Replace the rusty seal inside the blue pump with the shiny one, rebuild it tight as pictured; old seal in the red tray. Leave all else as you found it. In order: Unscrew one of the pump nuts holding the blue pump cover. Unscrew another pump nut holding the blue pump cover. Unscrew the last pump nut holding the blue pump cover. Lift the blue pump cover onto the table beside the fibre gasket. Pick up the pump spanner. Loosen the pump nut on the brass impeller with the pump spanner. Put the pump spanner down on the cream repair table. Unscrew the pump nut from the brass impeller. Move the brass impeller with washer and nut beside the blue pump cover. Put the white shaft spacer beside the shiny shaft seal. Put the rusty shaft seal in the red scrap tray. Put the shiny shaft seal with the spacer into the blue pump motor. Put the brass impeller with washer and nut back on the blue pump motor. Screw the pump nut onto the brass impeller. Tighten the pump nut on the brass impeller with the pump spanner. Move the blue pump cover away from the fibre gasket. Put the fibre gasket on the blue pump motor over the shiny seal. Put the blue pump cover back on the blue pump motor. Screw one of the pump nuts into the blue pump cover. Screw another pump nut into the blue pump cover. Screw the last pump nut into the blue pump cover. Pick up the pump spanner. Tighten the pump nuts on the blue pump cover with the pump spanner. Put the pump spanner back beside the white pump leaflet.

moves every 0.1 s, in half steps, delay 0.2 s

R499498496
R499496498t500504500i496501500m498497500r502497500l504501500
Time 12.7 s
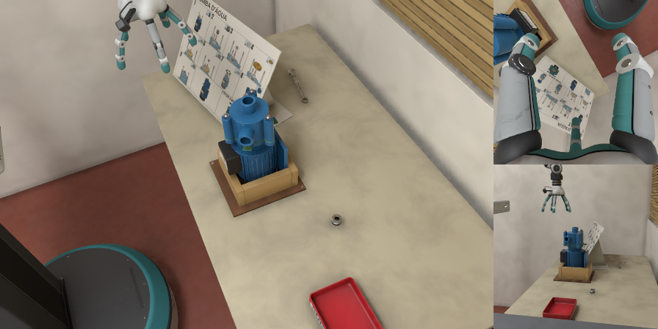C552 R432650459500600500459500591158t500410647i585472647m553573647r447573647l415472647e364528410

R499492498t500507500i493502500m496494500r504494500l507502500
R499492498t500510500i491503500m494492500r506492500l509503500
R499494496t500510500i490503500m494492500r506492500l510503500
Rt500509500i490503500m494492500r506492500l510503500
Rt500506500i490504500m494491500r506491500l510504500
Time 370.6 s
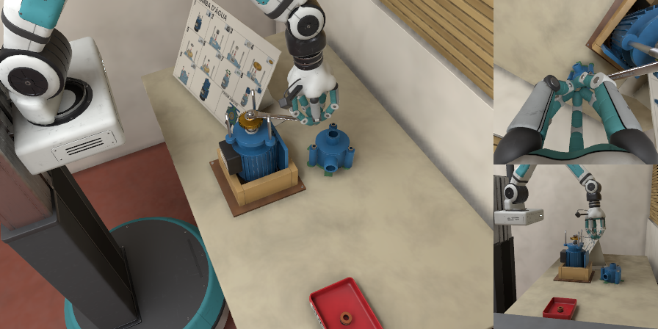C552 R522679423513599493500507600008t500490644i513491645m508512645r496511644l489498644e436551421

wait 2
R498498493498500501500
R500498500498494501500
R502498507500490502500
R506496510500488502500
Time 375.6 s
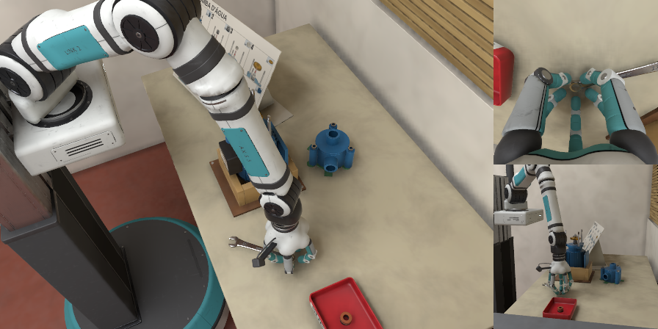C552 R504738367508600497508503600034t500475646i524492647m515520646r485520647l476492647e459584386

R498474501t500499500i502500500m501502500r499501500l499500500
R501452504500502500500t500498500r499502500l498500500
R507444520500504500500t500495500i505498500m503505500r497504500l495498500
R515448541501506502500t500493500i506498500m504505500r496506500l493498500
R527444564501510502500
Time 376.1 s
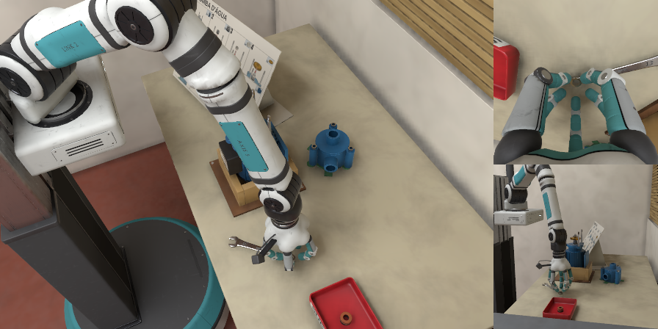C552 R505734367508600497509503600036t500474646i525492647m515521646r485521647l476492647e457580387

R535436583501514502500r498503500
R538428596503516503500
R541426601503516503500
R545434604503516503500
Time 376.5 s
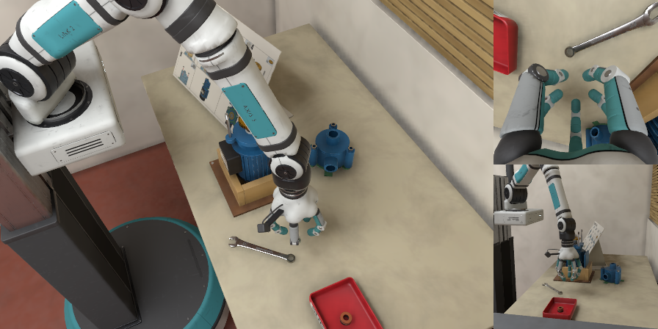C552 R510722380506600497516502599048t500467647i530490647m519526646r481526647l469490647e455572397

R546444606503518503500
R547462610503520503500
R550478615503522503500
R549498617503524503500
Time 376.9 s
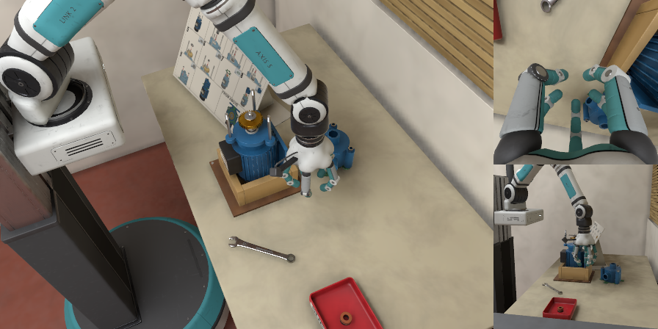C552 R519708403504600498528501596049t500467646i531490647m519526646r481526647l469490647e453566410

R548510615503524503500
R544514606501522502500
R537514592502518500500
R527510564502512500500
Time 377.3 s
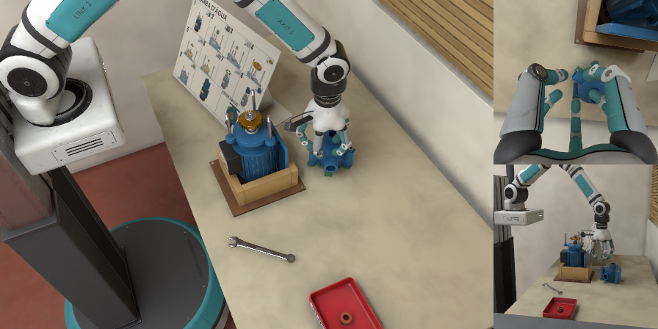C552 R530706428501600499545501589049t500467646i531490647m519526646r481526647l469490647e457572422

R517504539502508500500
R509502521
R503502511502502500500
R501498504
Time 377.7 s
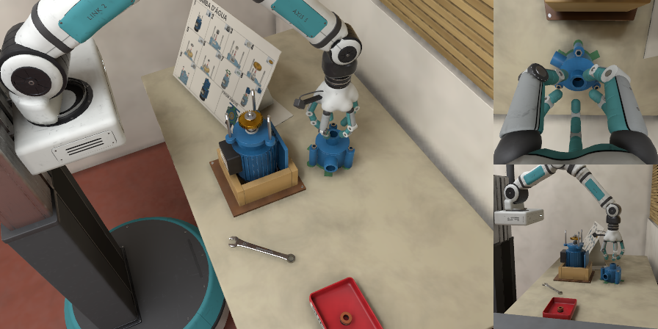C552 R537709443499600499554501584049t500467646i531490647m519526646r481526647l469490647e461579430

hold
R498498500500500498500
hold
hold
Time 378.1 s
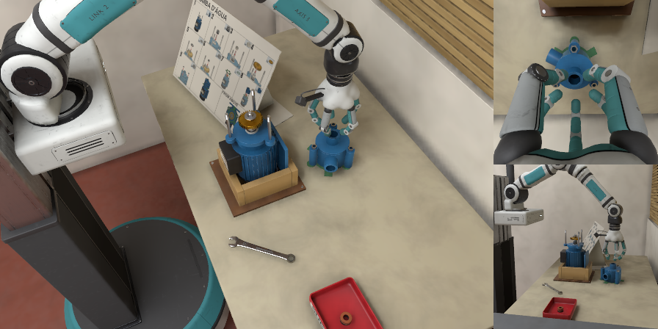C552 R537709445499600500555501584049t500467646i531490647m519526646r481526647l469490647e461580431

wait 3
R500498498
R501498496
hold
hold
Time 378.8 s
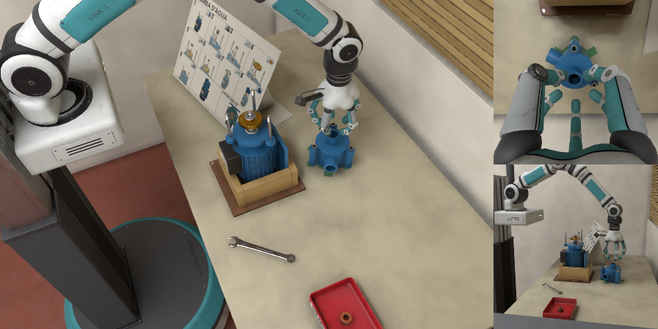C552 R538709445500600500555500584049t500467646i531490647m519526646r481526647l469490647e461580431

hold
R497524497500502500500
R497550495
R499556496
R499542498
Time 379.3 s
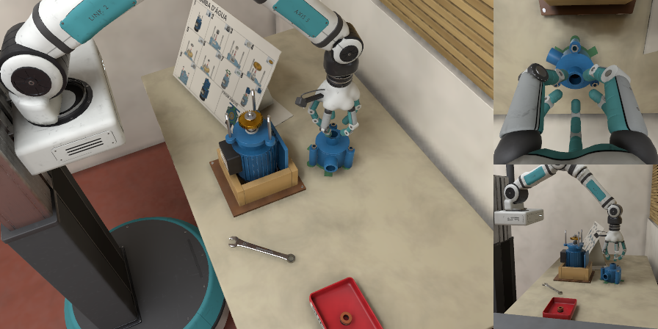C552 R538711445500600500555500584049t500467646i531490647m519526646r481526647l469490647e462581431

R499526498
R499514498
hold
R498500500
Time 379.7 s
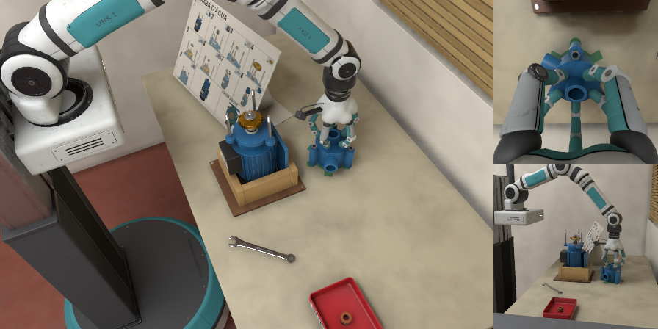C552 R538721444499600500555501583049t500467646i531490647m519526646r481526647l469490647e465588431

Rt500502500i498501500m499499500r501498500l502500500
Rt500505500i495502500m497497500r503496500l505501500
Rr503496500
Rt500505500i495501500m497496500r503496500l505502500
Rt500505500i495501500m497496500r503496500l505502500
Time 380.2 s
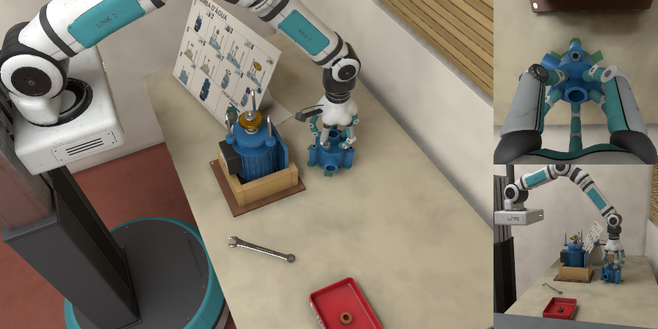C552 R538722444500600500555500583046t500469647i529491647m518525646r482525647l470490647e465588431

Rt500505500i495501500m498496500r503496500l505502500
Rt500505500i495502500m497496500r503496500l505502500
Rt500505500i499500500m497496500r500499500l505502500
Rt500501500i498501499m499499500r502498499l502500500
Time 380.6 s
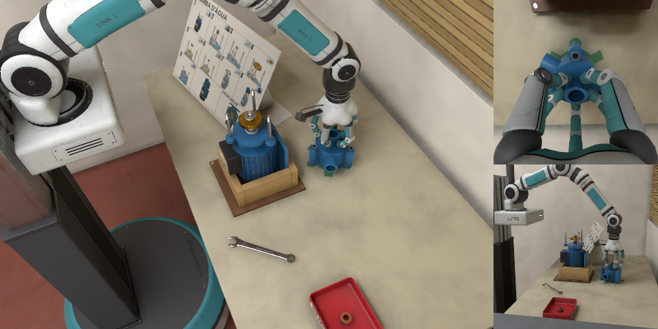C552 R538722444500600500555500583035t500475647i524492647m515521647r485521647l476492647e465588431

Rt500510494i484505491m491488492r510486491l514505492
Rt500519488i472509482m484477482r518476482l527508482
Rt500525483i465512474m479471474r522470474l534511474
Rt500524485i466511475m479472476r522471475
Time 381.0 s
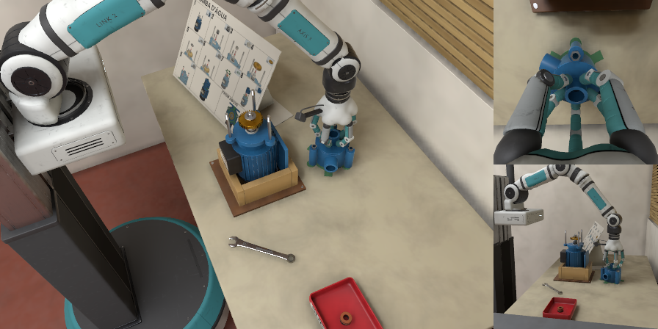C552 R538722444500600500555500583030t500478646i522493646m514519646r486519647l479493647e465588431

Rr522472476l532511476
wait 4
R498494500
hold
hold
R498482500
R498470500i466509476r523473476
R500456500
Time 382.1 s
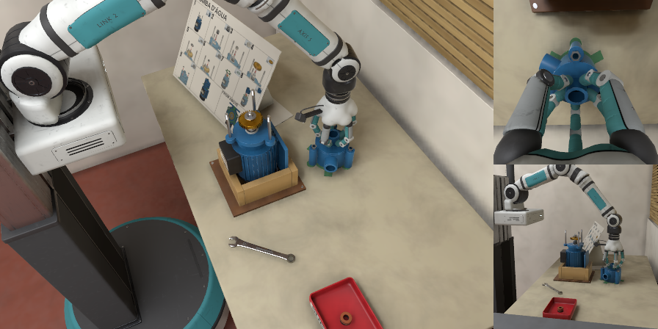C552 R538722444500600500555500583029t500479645i521494646m514519646r486518646l480493646e465588431

R500448498
R499446498
R500454500
R500468500
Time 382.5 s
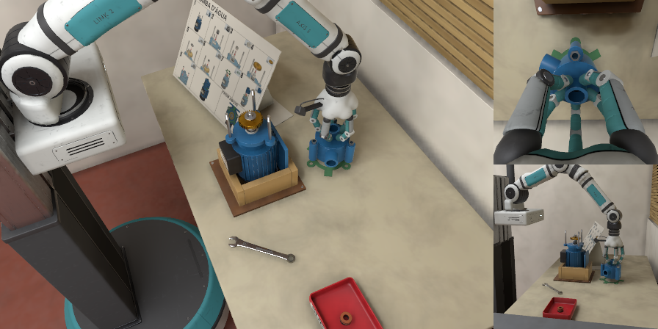C552 R537715444500600500555500583029t500479645i521493646m514518646r486519646l480494646e463584431

R500480500
hold
hold
hold
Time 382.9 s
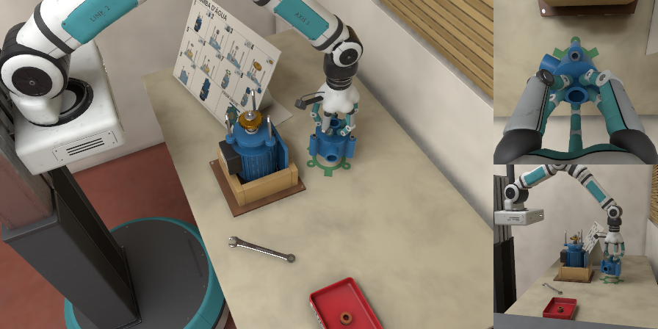C552 R538711444500600500555500583029t500479645i521493646m514518646r486519646l480494646e462581430

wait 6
R506492475
R516494450
R528494427
R533494415
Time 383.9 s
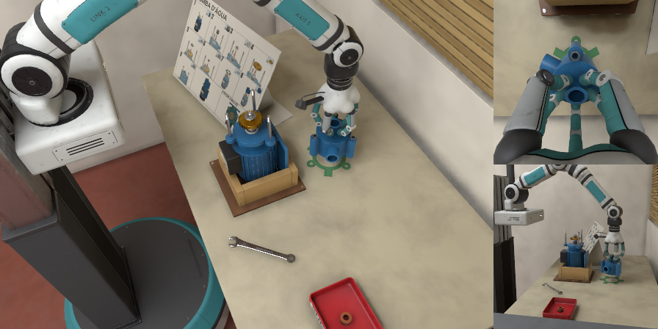C552 R538711443500600500555500583029t500479645i522493646m514518646r487519646l480494646e462581430

R537494408m478473476
R535496410
R534496412
R531496417
